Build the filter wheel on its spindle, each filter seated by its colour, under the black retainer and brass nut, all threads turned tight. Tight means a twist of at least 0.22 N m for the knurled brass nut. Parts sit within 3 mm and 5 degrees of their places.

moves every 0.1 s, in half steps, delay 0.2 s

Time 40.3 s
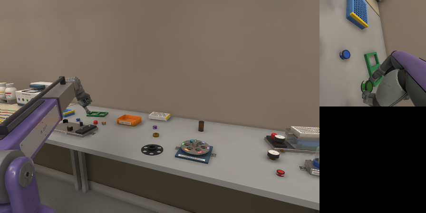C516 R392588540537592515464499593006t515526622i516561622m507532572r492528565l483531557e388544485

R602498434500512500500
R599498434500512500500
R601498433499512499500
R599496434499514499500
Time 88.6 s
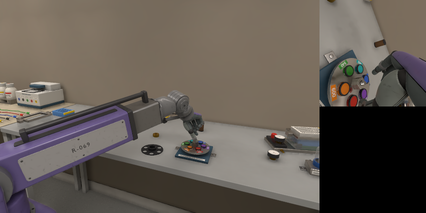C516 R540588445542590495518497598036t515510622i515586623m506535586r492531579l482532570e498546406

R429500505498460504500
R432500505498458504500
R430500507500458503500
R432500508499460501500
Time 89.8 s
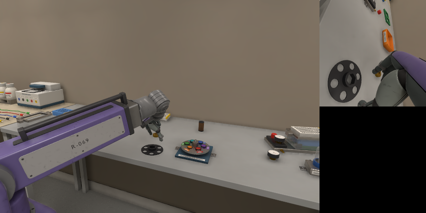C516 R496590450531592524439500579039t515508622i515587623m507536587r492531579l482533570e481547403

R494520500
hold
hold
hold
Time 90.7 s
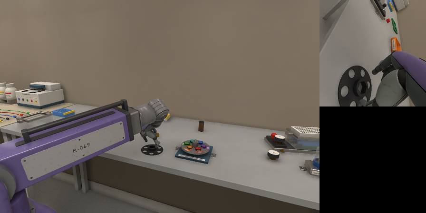C516 R492599451528592526432500573034t515511622i516583623m507536587r492531579l482533570e481554404

Rt500501500i501489500
Rt500490500i501490500
Rt500496500i500501500
Rt500503499i500498499m500500498r500500498l500500499
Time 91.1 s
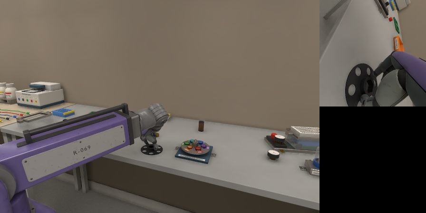C516 R492603451528592526432500573019t515519622i515570623m507536587r492531579l482532570e481557404

Rt501515498i501492499m500498496r500499496l501499496
Rt501515498i501488498m500498496
Rt501512498m500498496r500499496l502499496
Rt501513497i502486497m500498496r500499496l502499496
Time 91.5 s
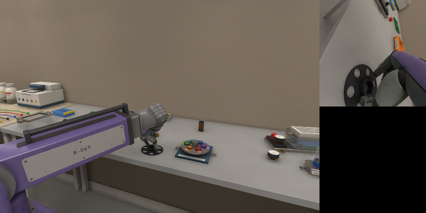C516 R492603451528592526432500573019t515517622i515567623m507536585r492531577l482532569e481557404

R499494499m500498496r500499496
R500472500500502500500m500499496r500499496l501499496
R503446500500506500500m500499496r500499496l501499496
R514422498500518500500m500499496r500499496
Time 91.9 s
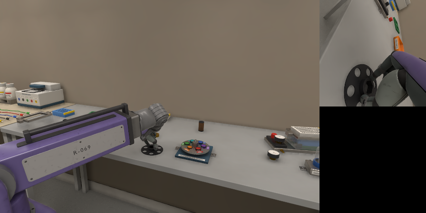C516 R492602451528592526432500573017t515518622i515566623m507533580r492530573l484531564e481557404

R527412497500528500500m500499496r500499496l500500497
R550426495500534500500m500499496r500499496
R568450495500536500500
R580474495500538500500t501514498m500500497r500500496l500501499
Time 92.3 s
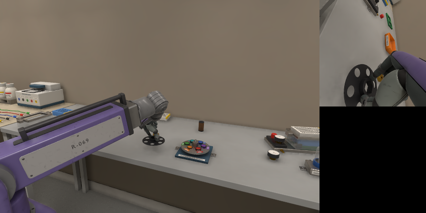C516 R495588451531592523440500580016t515518622i516566623m507532576r492529569l484530560e480546403

R581490494501538499500
R584498494500536497500
R585500493500536497500m500501498r499501497
R587500494500538500500
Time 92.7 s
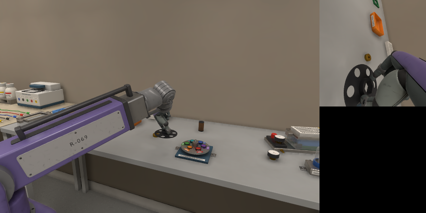C516 R510582449535593514463500593016t515518622i516566623m507532572r492528566l483531557e487540403

R587502494500538500500
R587510494500536497500
R582518493500532497500
R561530493500524497500
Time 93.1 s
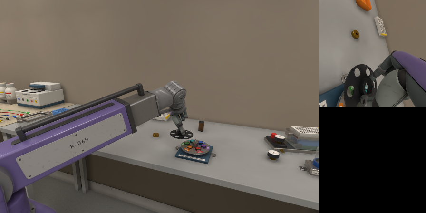C516 R528582448537593504488500599017t515518622i516566623m507533570r492529564l483531557e496540405

R536536497499516499500
R513526499
R503510500501502499500
hold
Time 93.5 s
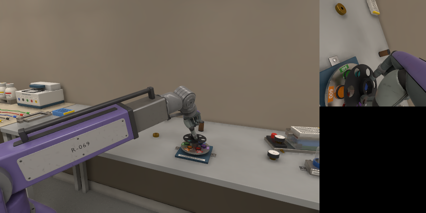C516 R541587447538593497506500600017t515518622i516566623m507533570r492529564l483531557e503544407

hold
hold
R499500499
R499502499499500501500
R499506499
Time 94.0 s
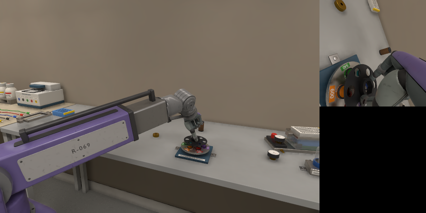C516 R542589447538592498507500600017t515518622i516566623m507533570r492529564l483531557e503545407

R499508499
R499510499500498500500
R500510500
R500512500500496500500
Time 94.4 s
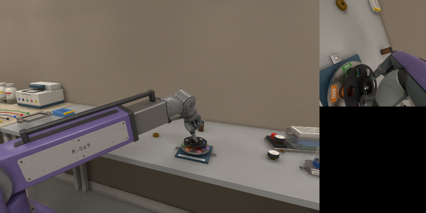C516 R541590447538593497507501600017t515518622i516566623m507533570r492529564l483531557e503546407

R499510499
R500508497500498500500
R500504497
hold
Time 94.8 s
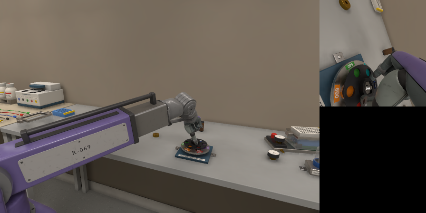C516 R541593447538593498505501600017t515518622i516566623m507533570r492529564l483531557e504548407

hold
Rt501512498i501489498
R500498500t500506499i500495499r500500499l501500500
Rt500499500i501500500r500500499l500500499
Ri501500500r499500500l500500501
Rt500499500i500501500r499500500l500500501
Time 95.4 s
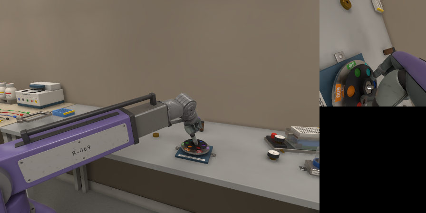C516 R541593447538593498505501600017t515518622i515567623m507533570r492529564l483531557e504549406

R497494500t500499500r500500501l500500501
R488476508t500498500i500502500r501500500
R476456522500502503500t500495500i500507500m500500503r500500502l500500502
R452460546501506510500t501493499i500513500m500502505r500500505l500500505
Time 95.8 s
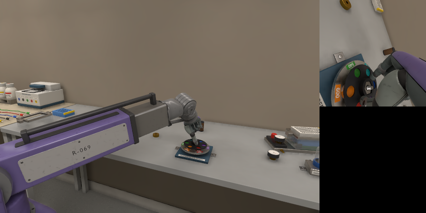C516 R541592447538593498505501600020t515516622i515568623m507533570r492529565l482531557e504548406

R433472566501510516500t500491500i499515500m500502508r499502509l500500509
R423488578502512520500t500494500i499511500m500500509l500501510
R420494581503512521500t500498500i500506500m499502511r500502506
R420498578506512522500t500501500m499502507r500501503l500502504
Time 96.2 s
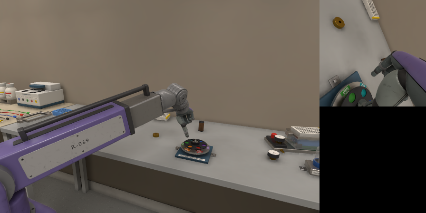C516 R531586457531595496509501600035t515508622i515582623m507534576r492530572l482531563e498542414

R420498578506514522500t500502500i500501500m500501503r500501503l500501502
R421500577505514523500m500501502l500501502
R421504577505514523500m500501502
R429520570506512519500l500500502
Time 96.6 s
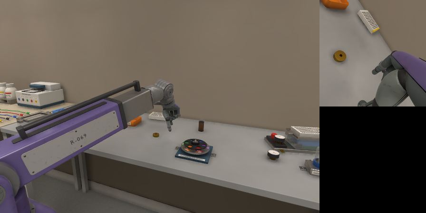C516 R514586474516599497519500598038t515508622i515586623m506535585r491531577l482532568e489541428

R439538561506510516500
R461550538504508513500
R482550516502506509500
R496532501
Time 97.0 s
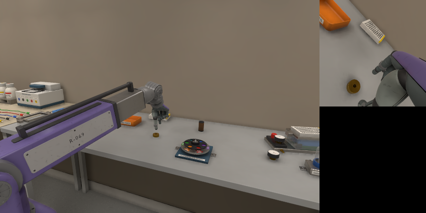C516 R499591488503600499527500596038t515509622i515586623m506536586r491532578l482532570e480544440

hold
hold
hold
hold
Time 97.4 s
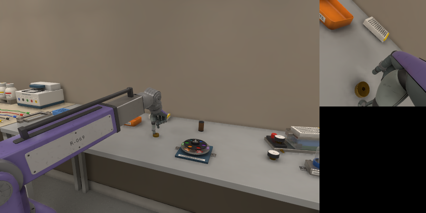C516 R498597489500600500529500596038t515509622i515586623m506536586r491532578l482532570e479550441

R500510500t500501500i500498500
R499522501t500504500i500494500
R497528500t500508500i500491500
R499524499t500510500i500489500
R500514497t500508500i500489500
Rt500506500i500489500
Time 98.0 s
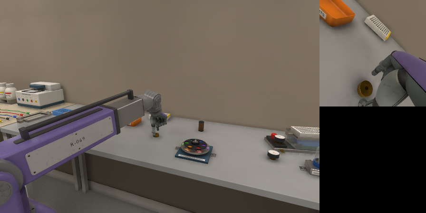C516 R498601489500600499529501596032t515512622i515581623m506536587r491532578l482532570e479553442

Rt500505500i500490500
Rt500505500i501490499
Rt500506499i500494499
Rt500502499i500498500
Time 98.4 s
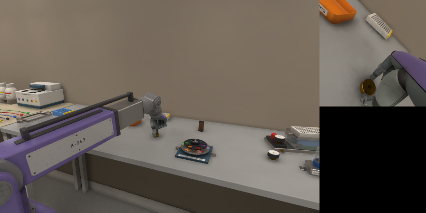C516 R498603489500600500529500596017t515521622i515568623m506536587r491532578l482532570e479555441

Rt501507498i501494499m500499497r500499497l501500498
Rt502511497i502489498m500498496r500499496l502499496
Rm500498496
R501494499t501512497i501487497m500498496r500499496l502499496
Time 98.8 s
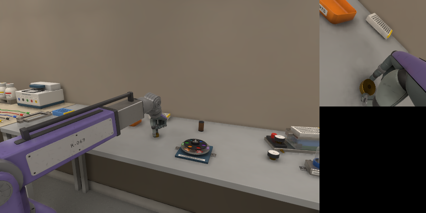C516 R498603489500600500529500596015t515522622i515566623m506536586r491532578l482532570e479555441

R508476490501498501500i501487497m501498496r500499496l501499496
R521456478501496501500m501499496r500499496
R543448458500490500500m500499496r500499496l501499496
R562454438500484500500m500499496r500499496l501500496
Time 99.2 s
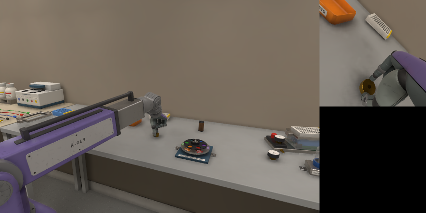C516 R499601489500600500528500596012t515522622i515564622m506534581r492530574l483531564e479553441

R574466427500480500500m500499496r500499496
R577472424500480500500m500499496r500499496l500500498
R577476424500478500500m500499496r500499496l500500498
R577476424500478500500
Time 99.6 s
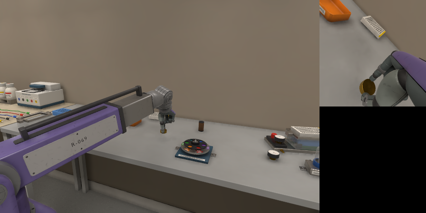C516 R510593478500600500519500598012t515522622i515564622m507533576r492529569l484530560e491546432

R579476423500478500500m500500497r500500496l500501499
R577476424500478500500
R574480427500480500500
R570484431497482500500m500500498r500501497
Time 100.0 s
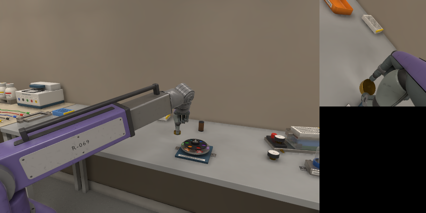C516 R526588463500600500503500600011t515522622i515564622m507532573r492528566l483530557e509542420

R555496445497486500500
R539506462500492500500
R518508481500496500500
hold
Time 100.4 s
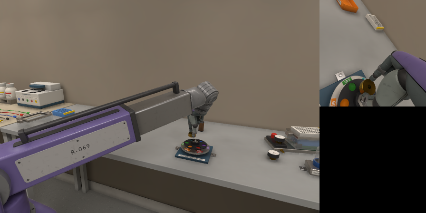C516 R540585449500600500490500600011t515522622i515564622m507532570r492529564l483531557e524540410

hold
R499496499
hold
hold
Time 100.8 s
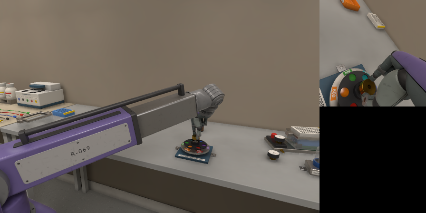C516 R542587447500600500489500599011t515522622i515564622m507532570r492529564l483531556e527541408

hold
R499502501
R499506499
R499508499
R499508499
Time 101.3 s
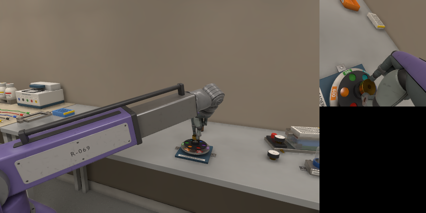C516 R542587447500600500489500599011t515522622i515564622m507532570r492529564l483531556e527541408

R500508500
hold
hold
R500502500500512500500
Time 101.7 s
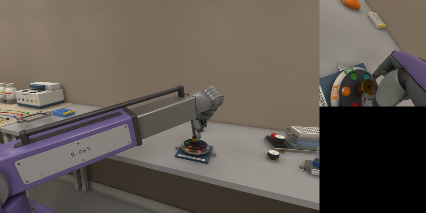C516 R542589446500600500489500599011t515522622i515564622m507532570r492529564l483531556e527542408

R500502500500526500500
R500502500500548500500
R501502499500568500500
R501502499499588499500t503512498i501490498
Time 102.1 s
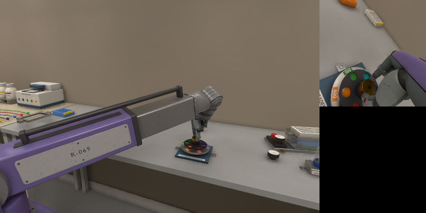C516 R542589447500600500497500600011t514522622i516564622m507532570r492529564l483531556e525543407

R500502497499598499500t504513497
R500502497500604497500
R500502497501604499500
R500502497500606500500
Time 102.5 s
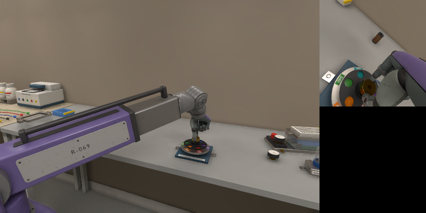C516 R543589446499600499551501586011t513522622i515564622m507532570r492529564l483531556e511543408

R499502496499606499500
R497502497499606499500
R497502497499608499500
R497500497499608499500
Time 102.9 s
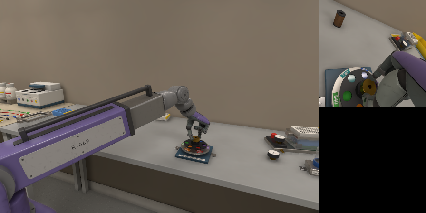C516 R543589446499600500595501531011t514523622i515564622m507532570r492529564l483531556e499543418

R497500497497606500500t505511498
R496502498497606500500
R496502498499606501500
R494502500500606500500
